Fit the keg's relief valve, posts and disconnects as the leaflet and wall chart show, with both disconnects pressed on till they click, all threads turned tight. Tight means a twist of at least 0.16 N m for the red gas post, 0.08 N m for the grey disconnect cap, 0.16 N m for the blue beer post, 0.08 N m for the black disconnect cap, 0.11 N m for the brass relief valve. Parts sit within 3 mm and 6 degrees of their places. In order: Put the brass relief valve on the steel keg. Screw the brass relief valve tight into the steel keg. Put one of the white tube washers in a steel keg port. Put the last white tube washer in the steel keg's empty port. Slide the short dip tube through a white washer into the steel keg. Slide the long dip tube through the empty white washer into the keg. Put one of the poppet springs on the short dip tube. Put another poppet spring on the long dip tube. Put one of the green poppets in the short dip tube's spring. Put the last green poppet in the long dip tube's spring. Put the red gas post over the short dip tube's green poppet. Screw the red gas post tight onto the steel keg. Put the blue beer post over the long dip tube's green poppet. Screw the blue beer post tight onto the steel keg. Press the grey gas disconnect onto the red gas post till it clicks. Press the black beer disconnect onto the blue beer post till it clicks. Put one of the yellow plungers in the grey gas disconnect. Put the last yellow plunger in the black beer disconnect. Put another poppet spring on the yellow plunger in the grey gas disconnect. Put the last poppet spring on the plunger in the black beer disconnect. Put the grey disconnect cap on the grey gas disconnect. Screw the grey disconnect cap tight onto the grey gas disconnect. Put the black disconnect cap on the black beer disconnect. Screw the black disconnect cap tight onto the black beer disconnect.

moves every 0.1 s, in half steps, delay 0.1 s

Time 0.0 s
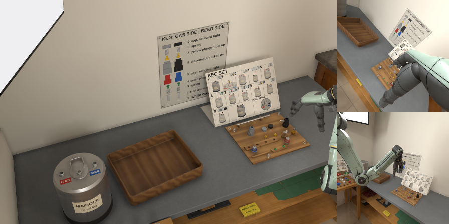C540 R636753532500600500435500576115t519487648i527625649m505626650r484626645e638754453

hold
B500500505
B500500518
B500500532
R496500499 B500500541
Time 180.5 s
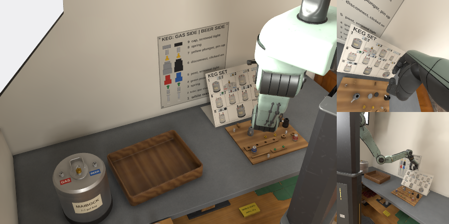C540 R610761619507600497510503599005t522539628i524573631m508553590r487549580e586727511

R591500557504524504500
R589498556506524503500
R582496552506522503500
R573498547504518501500
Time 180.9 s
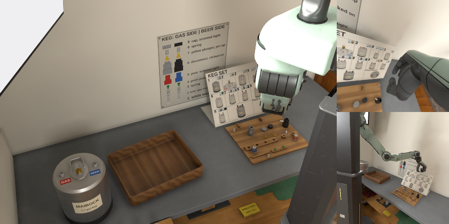C540 R633761632502600498531501595005t522539628i524573631m508553590r487549580e598712525

R563498541504516501500
R550498531504514501500
R531498522503510500500
R511498512
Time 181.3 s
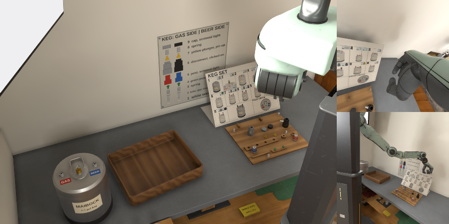C540 R647761640500600499541501591005t522539628i524573631m508553590r487549580e604700533

hold
hold
hold
R500500500
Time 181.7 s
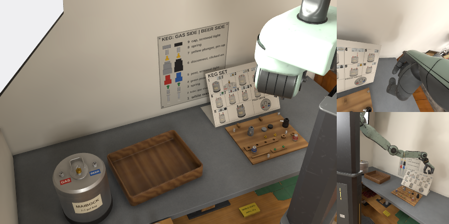C540 R647761641500600500542500591005t522539628i524573631m508553590r487549580e604699533

hold
R500504500
R499512499e500508500
R499522499e500522500
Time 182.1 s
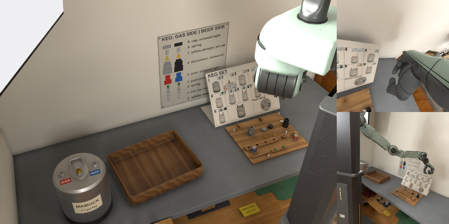C540 R647761641500600500542500591005t522539628i524573631m508553590r487549580e604699533

R500532500e500534500
R500540500e500540500
R500546500e500540500
R500550500e501538501
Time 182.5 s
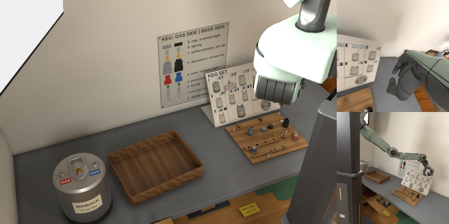C540 R647768641500600500542500591005t522539628i524573631m508553590r487549580e604706533

R500546500e501538501
R500540500e500540500
R500538500e500542500
R499540499e500542500
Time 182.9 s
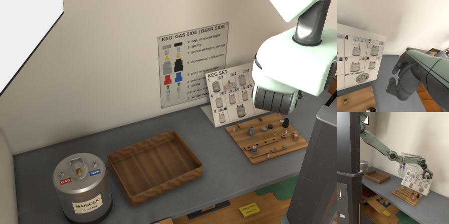C540 R647780641500600500542500591005t522539628i524573631m508553590r487549580e604717533

R499538499e501540499
R500536500e500538500
R500538500e500538500
R500538500e500540500
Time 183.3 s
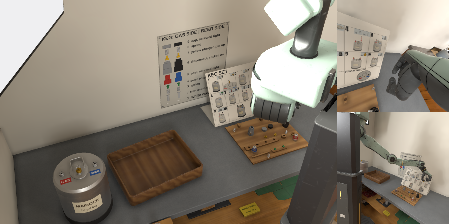C540 R647789641500600500542500591005t522539628i524573631m508553590r487549580e604726533

R500540500e500542500
R500542500e500542500
R500540500e501542499
R500538500e501542499
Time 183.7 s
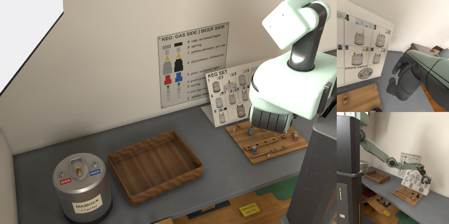C540 R647798641500600500542500591005t522539628i524573631m508553590r487549580e604735533

R499540499e501542499
R499540499e501540499
R500538500e500538500
R500540500e500538500
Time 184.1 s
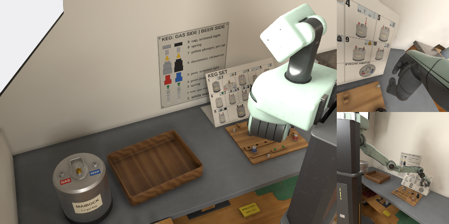C540 R647807641500600500542500591005t522539628i524573631m508553590r487549580e604744533

R500538500e501540499
R500538500e501542499
R500540500e501542499
R500540500e501542499
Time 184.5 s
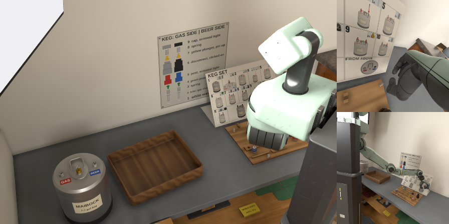C540 R647815641500600500542500591005t522539628i524573631m508553590r487549580e604751533

R500534500e501544499
R500524500e500540497
R499516499e501524499
Re500506500
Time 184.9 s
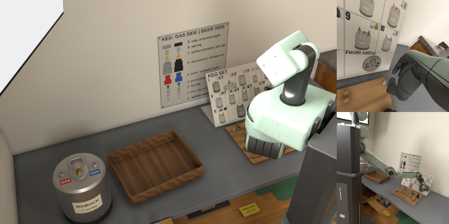C540 R647822641500600500542500591005t522539628i524573631m508553590r487549580e604760533

hold
hold
R500502500
hold
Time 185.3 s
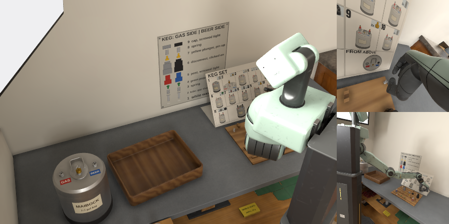C540 R647823641500600500542500591005t522539628i524573631m508553590r487549580e604761533

R501502499
R503518497
R505536497
R504544498
